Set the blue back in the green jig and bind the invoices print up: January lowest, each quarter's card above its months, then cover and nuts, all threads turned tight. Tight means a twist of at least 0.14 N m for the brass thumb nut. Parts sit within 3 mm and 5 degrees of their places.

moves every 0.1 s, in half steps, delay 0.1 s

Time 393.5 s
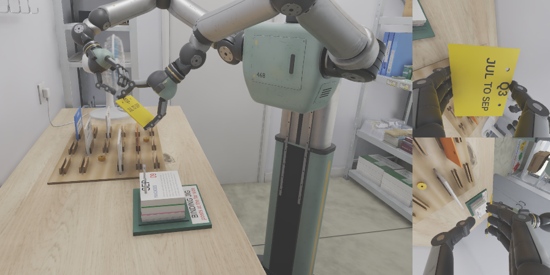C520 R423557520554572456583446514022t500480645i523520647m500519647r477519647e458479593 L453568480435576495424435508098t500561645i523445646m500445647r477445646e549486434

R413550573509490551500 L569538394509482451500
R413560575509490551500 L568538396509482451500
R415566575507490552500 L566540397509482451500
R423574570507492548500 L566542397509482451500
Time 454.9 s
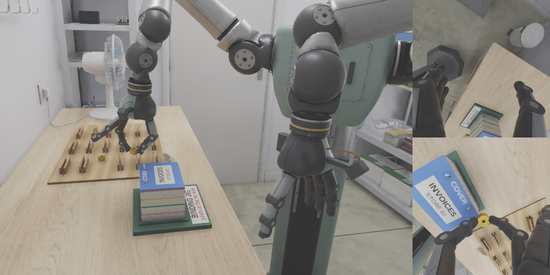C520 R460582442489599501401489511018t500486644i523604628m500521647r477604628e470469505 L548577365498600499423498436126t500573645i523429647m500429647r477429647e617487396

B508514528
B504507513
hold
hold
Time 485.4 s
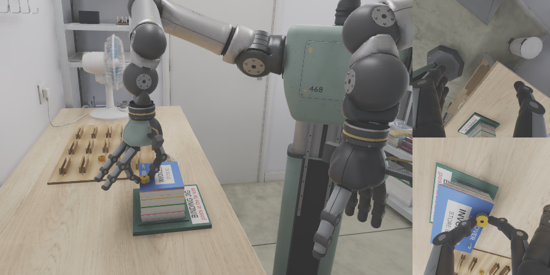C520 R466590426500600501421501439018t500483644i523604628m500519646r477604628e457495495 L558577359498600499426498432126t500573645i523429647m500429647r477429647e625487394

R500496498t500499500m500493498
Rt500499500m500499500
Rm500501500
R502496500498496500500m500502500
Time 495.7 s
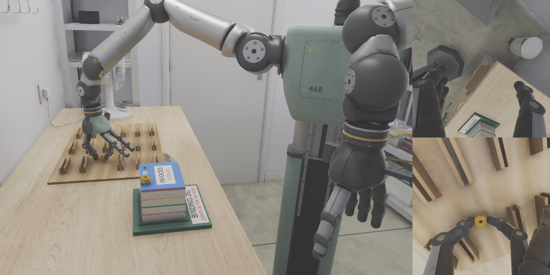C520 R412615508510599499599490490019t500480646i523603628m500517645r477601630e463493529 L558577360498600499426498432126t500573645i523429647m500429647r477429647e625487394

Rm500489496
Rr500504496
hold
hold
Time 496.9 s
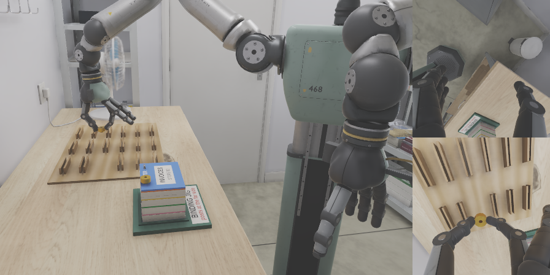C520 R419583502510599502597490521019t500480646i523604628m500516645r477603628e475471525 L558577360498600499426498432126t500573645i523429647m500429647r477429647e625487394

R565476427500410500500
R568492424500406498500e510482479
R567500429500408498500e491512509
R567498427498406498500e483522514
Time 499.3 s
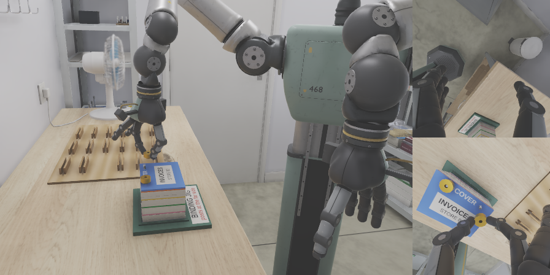C520 R463584447495600503418494558019t500480646i523604628m500516645r477604628e470472509 L558577360498600499426498432126t500573645i523429647m500429647r477429647e625487394

R493510493496500496500
R498504496
R502500500
R504502502
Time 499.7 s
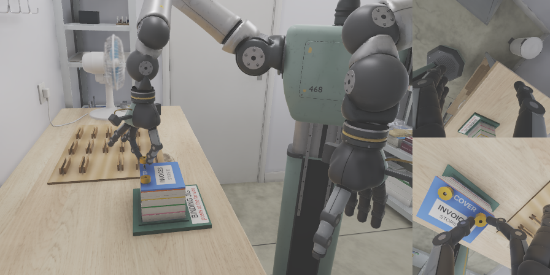C520 R462586446497600501418497558019t500480646i523604628m500516645r477604628e468474509 L558577360498600499426498432126t500573645i523429647m500429647r477429647e625487394

R504508502
R502512502
R502512502
R502510502
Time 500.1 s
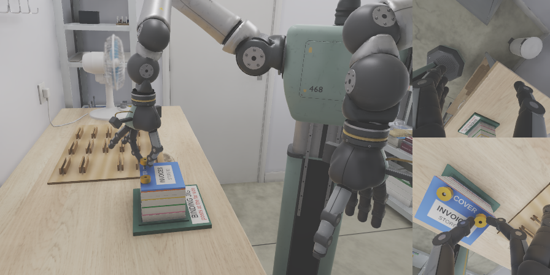C520 R462588446497600501418497558018t500480646i523604628m500516645r477604628e468475508 L558577360498600499426498432126t500573645i523429647m500429647r477429647e625487394

R500508502
R502500502
hold
R504498504500500500500
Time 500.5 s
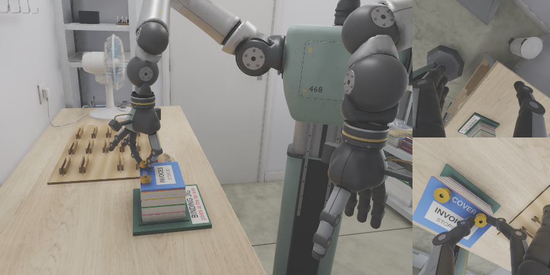C520 R462589446497600501418497558019t500480646i523604628m500516645r477604628e467476508 L558577360498600499426498432126t500573645i523429647m500429647r477429647e625487394

hold
R502498502500508500500m500489496
R504498502500540500500
R504498502500576498500
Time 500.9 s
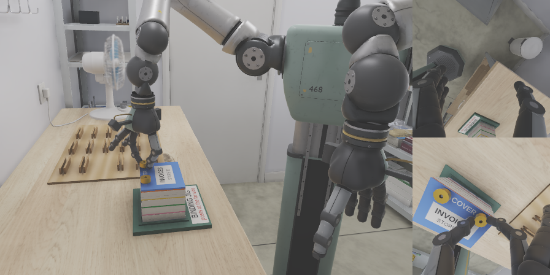C520 R462589446498600502427497568019t500480646i523604628m500516645r477604628e467477508 L558577359498600499426498432126t500573645i523429647m500429647r477429647e625487394

R502498502498600498500
R502498502498612500500
R504498502498616500500
R504498502498618500500
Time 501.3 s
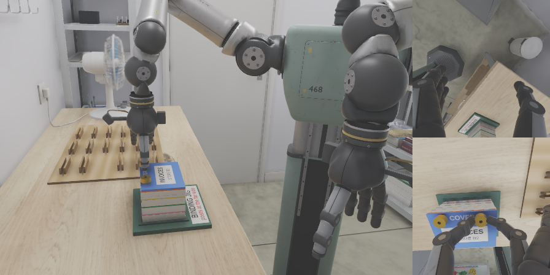C520 R462589446500600501498499600019t500480646i523604628m500516645r477604628e464482511 L558577360498600499426498432126t500573645i523429647m500429647r477429647e625487394

R502498500498618500500
R502498500500618500500
R502498500500618500500
R502498500500618500500
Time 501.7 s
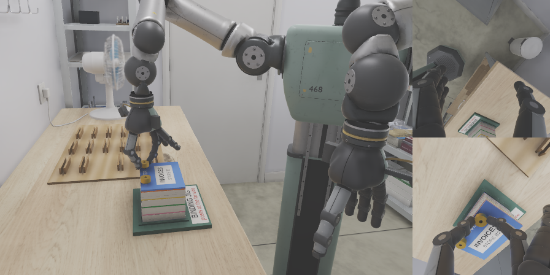C520 R462589446500600500577500564019t500480646i523604628m500517645r477604628e461488514 L558577360498600499426498432126t500573645i523429647m500429647r477429647e625487394

R502498500500616500500
R500498502500616500500
R500498502500618500500e501496494
R500498500500618500500e505484489
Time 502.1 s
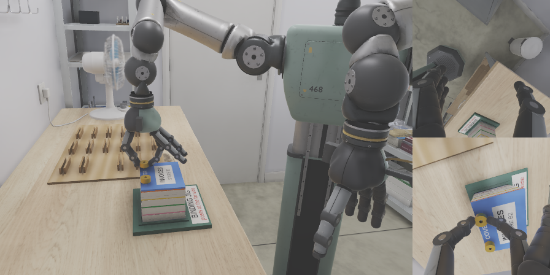C520 R462589446501600500598499481019t500481646i523604628m500517646r477604628e460491515 L558577360498600499426498432126t500573645i523429647m500429647r477429647e625487394

R500498502500616502500
R500498502500618500500e501498492
R500498502500618500500e503490492
R500498502500616500500
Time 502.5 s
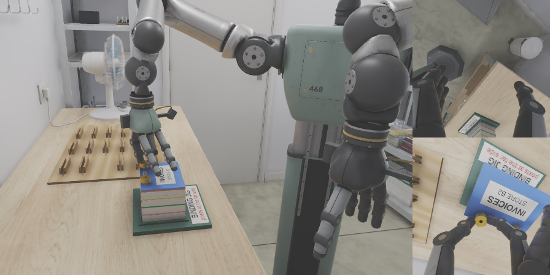C520 R462589446500600500547500412019t500481646i523604628m500517646r477604628e460490514 L558577360498600499426498432126t500573645i523429647m500429647r477429647e625487394

R500498502500616500500e496510496
R500498504500618500500e503492494
R500498504500618500500
R500498504500616500500e496510498
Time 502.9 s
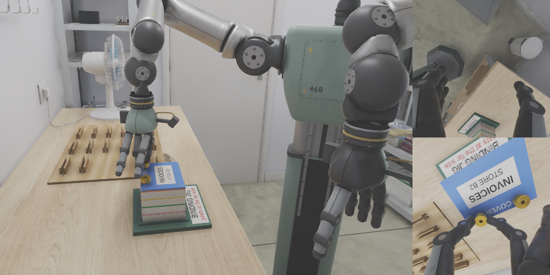C520 R462589446500600500463500407019t500481646i523604628m500517646r477604628e460491515 L558577359498600499426498432126t500573645i523429647m500429647r477429647e625487394

R500500504500608500500
R502498504500592500500
R502498504500556500500
R502500504500520500500
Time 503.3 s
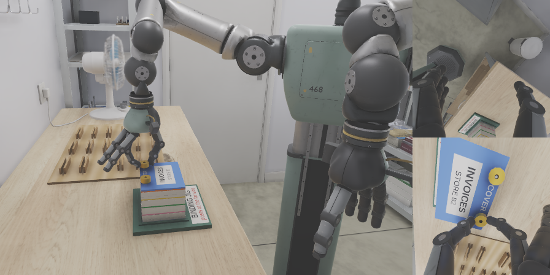C520 R462589446500600500414500449019t500480646i523604628m500516645r477604628e459494516 L558577360498600499426498432126t500573645i523429647m500429647r477429647e625487394

R502498504
hold
Rt500505499m500492497r500501499
Rt500502499m500497499
Rt500499500m500501500r500501500
hold
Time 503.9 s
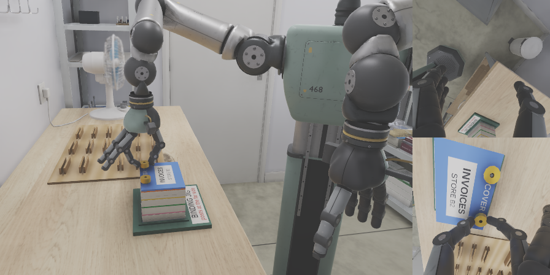C520 R462589446500600500413500450020t500479646i523604628m500517646r477604628e459494516 L558577359498600499426498432126t500573645i523429647m500429647r477429647e625487394

R504498502500496500500t500499500m500501500
R504496502500482500500t500499500m500501500r500501500
R502496502500464500500t500497500m500503500
R502498502500432500500t500493499m500507500r500500501
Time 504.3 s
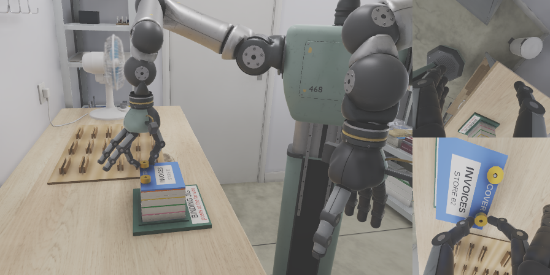C520 R462589446500600500421500439024t500478646i523604628m500519646r477604627e459493515 L558577360498600499426498432126t500573645i523429647m500429647r477429647e625487394

R504498502500402502500i500499501m500508500r500499501
R502498502500392502500m500505501
R502498502498390500500t500498500r500498501e509476491
R502498502500386500500r500502498
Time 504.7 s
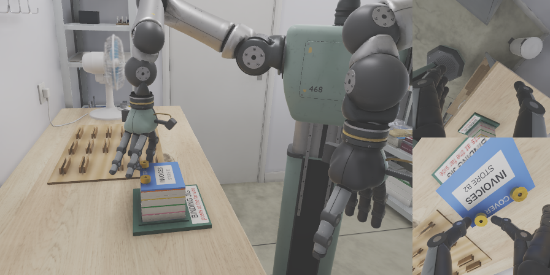C520 R462590446500600500486500401036t500472645i523603629m500526646r477600631e461489514 L558577359498600499426498432126t500573645i523429647m500429647r477429647e625487394

R504496502500386500500t500500499r500502498
R504496502500388500500
R502498502500390500500r500504497
R500498504500388500500
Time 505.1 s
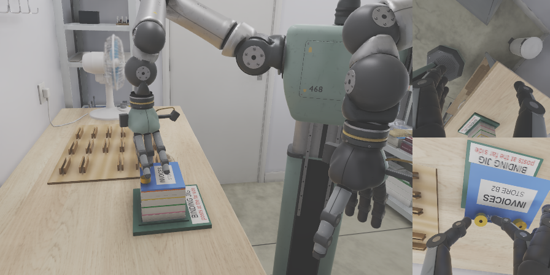C520 R462589446500600500565500424036t500472645i523603629m500526647r477600631e463484512 L558577360498600499426498432126t500573645i523429647m500429647r477429647e625487394

R502498502500388500500r500503497e511476489
R502498502498388500500r500501499
R504498502500388500500
R502496502500388500500e512476483
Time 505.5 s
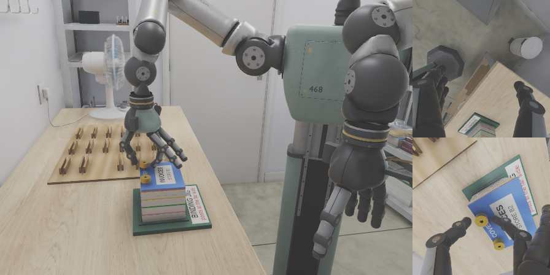C520 R462589446500600500600500498036t500472644i523603629m500526647r477603629e465479511 L558577360498600499426498432126t500573645i523429647m500429647r477429647e625487394

R502498502500388500500
R502498502498388500500
R504498502498388500500
R502496502500386500500e516476478
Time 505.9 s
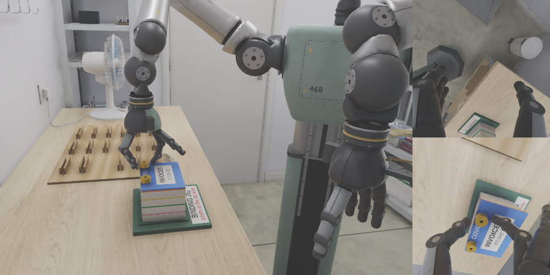C520 R462589446500600500568500574036t500472644i523603629m500526647r477603629e468475508 L558577359498600499426498432126t500573645i523429647m500429647r477429647e625487394

R502498502500388502500
R502498502498390502500
R504498502498388500500
R502498502500390500500e501498492
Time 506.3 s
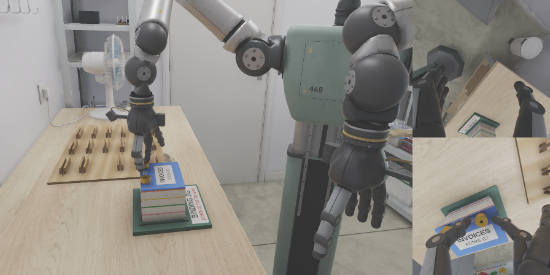C520 R462589446500600500490500599036t500472644i523603629m500526647r477603629e472470505 L558577359498600499426498432126t500573645i523429647m500429647r477429647e625487394

R502496502500390500500
R502498502500390500500e503494490
R504498502500386500500e496504496
R504498502500388500500
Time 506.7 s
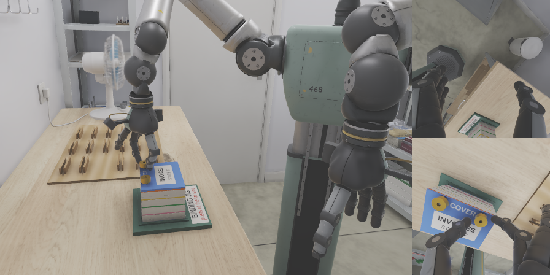C520 R462589446500600500419500559036t500472644i523603629m500526647r477603629e472470504 L558577359498600499426498432126t500573645i523429647m500429647r477429647e625487394

R502498502498390500500
R502498502500396500500
R504496502500414500500
R502496502500450500500
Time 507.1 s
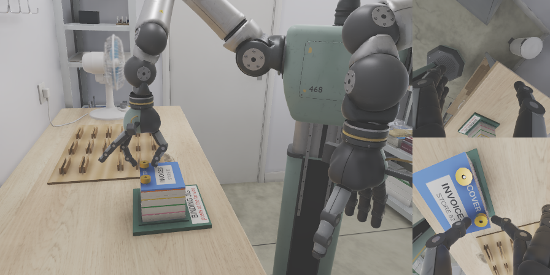C520 R462589446500600500401500487036t500472644i523603629m500526647r477603629e474466502 L558577360498600499426498432126t500573645i523429647m500429647r477429647e625487394

R502498502500482500500
R502498502
hold
Rt500509500i500501499m500492500r500501499
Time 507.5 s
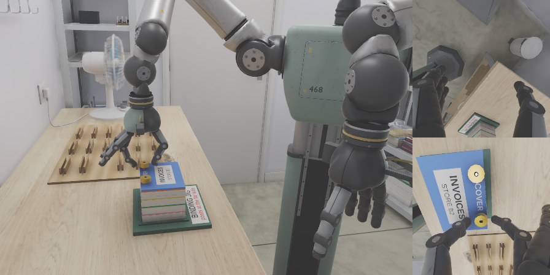C520 R462589446501600500402501479036t500472644i523603629m500526647r477603629e475466501 L558577360498600499426498432126t500573645i523429647m500429647r477429647e625487394

Rt500510501m500489498
Rt500509500m500488497
Rt500505500m500488497
Rt500505500m500488496
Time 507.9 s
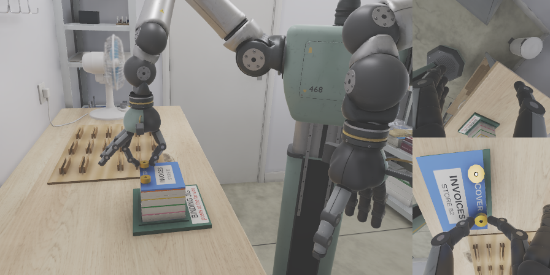C520 R462589446501600500402501479021t500479645i523604628m500518646r477604628e475466502 L558577360498600499426498432126t500573645i523429647m500429647r477429647e625487394

Rt500507499m500488495
Rt500510498
Rt500512497
Rt500513496
Rt500513495
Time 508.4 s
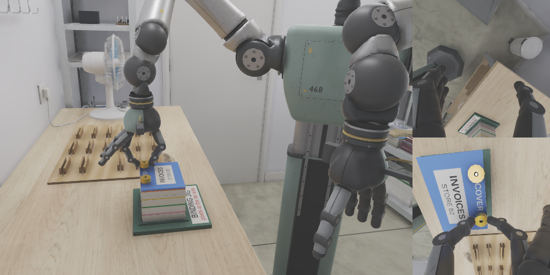C520 R462589446501600500402501479019t500481646i523604628m500518646r477604628e475466502 L558577360498600499426498432126t500573645i523429647m500429647r477429647e625487394

hold
hold
R500498500498540502500
R500498500500580502500
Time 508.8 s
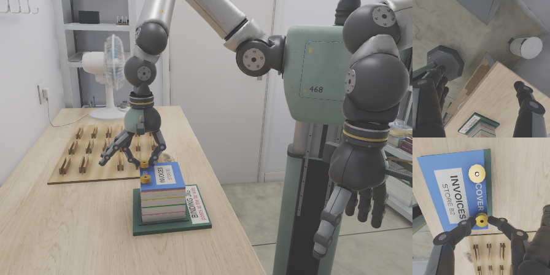C520 R462589446501600500402501482019t500482645i523604628m500519646r477604628e474467502 L558577360498600499426498432126t500573645i523429647m500429647r477429647e625487394

R500498500500602500500
R500498500500612500500
R500498502500618500500
R500498502500618502500
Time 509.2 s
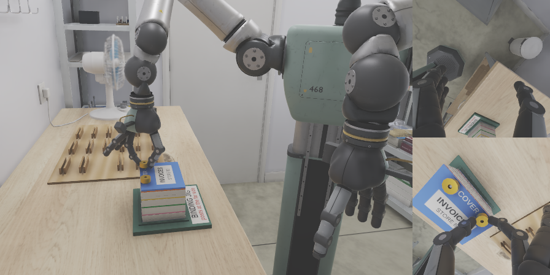C520 R462589445501600500417501556019t500482645i523604628m500519646r477604628e470472506 L558577360498600499426498432126t500573645i523429647m500429647r477429647e625487394

R500498502500618502500
R502498502500616500500
R502498502500616500500
R502498502500616500500e488518501
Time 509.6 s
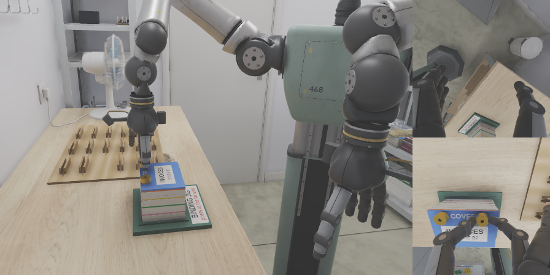C520 R462590445500600500491500600019t500483645i523604628m500519646r477604628e467477509 L558577359498600499426498432126t500573645i523429647m500429647r477429647e625487394

R502498502500616500500
R502498502500616500500
R502498502500616500500
R502498502500616498500
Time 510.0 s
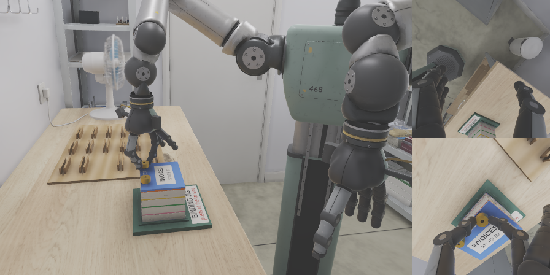C520 R462590445500600500571500571019t500483645i523604628m500520646r477604628e464482511 L558577359498600499426498432126t500573645i523429647m500429647r477429647e625487394

R502498502500614498500
R502498502500614500500
R504498502500618500500
R504498502500616500500
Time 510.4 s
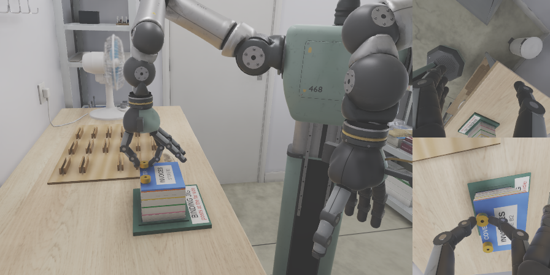C520 R461590446500600500600500491019t500483645i523604628m500520646r477604628e461488514 L558577360498600499426498432126t500573645i523429647m500429647r477429647e625487394

R502498502500616500500e493516495
R502498500500618500500
R504498500500614500500
R502498500500616500500e499498494
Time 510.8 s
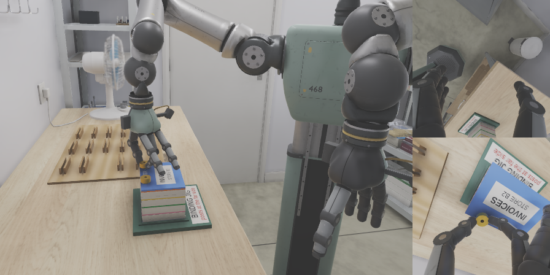C520 R462590446500600500557500418019t500483645i523604628m500519646r477604628e459492515 L558577360498600499426498432126t500573645i523429647m500429647r477429647e625487394

R502498500500616500500e503490492
R502498500500616500500
R502498500500616500500e502496496
R502498500500614500500e503488494
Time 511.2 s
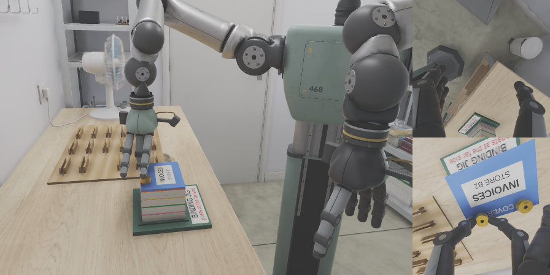C520 R462590446500600500474500403019t500483645i523604628m500519645r477604628e460491515 L558577360498600499426498432126t500573645i523429647m500429647r477429647e625487394

R502498500500606502500
R500498500500592502500
R500498500498556500500
R500498500498520500500
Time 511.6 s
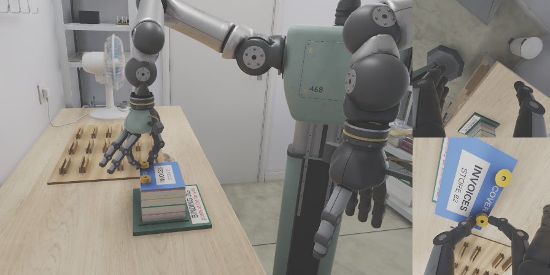C520 R462590446500600501416501445019t500483645i523604628m500519645r477604628e459493515 L558577359498600499426498432126t500573645i523429647m500429647r477429647e625487394

hold
hold
R500496500t500499500m500490497
Rt500499500m500497499
R500496500m500501500
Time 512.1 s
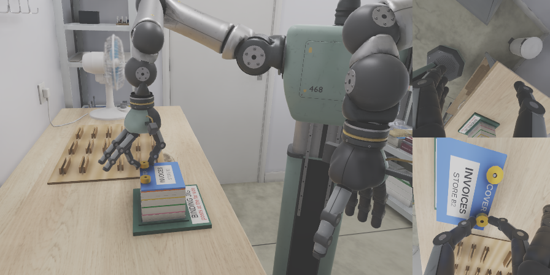C520 R462590446500600500414500448020t500481645i523604628m500519645r477604628e459493515 L558577360498600499426498432126t500573645i523429647m500429647r477429647e625487394

R502498502500498500500
R502498502500484500500t500501499m500502500
R502498502500464502500m500502500
R502498502500432502500t500498499m500504500e507480489
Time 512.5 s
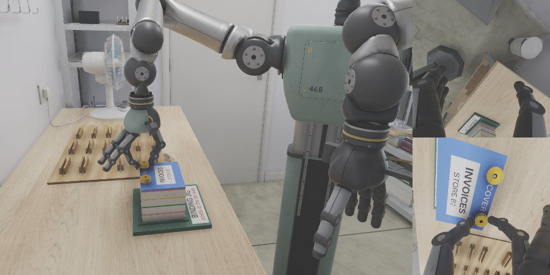C520 R462590446500600500419500441023t500479645i523604628m500520645r477604628e459492515 L558577360498600499426498432126t500573645i523429647m500429647r477429647e625487394

R502498502500402500500t500493500m500506501
R502496502500392500500t500491500i500499501r500499501
R502498502500388500500t500493500m500503501
R502498504500388500500t500497500
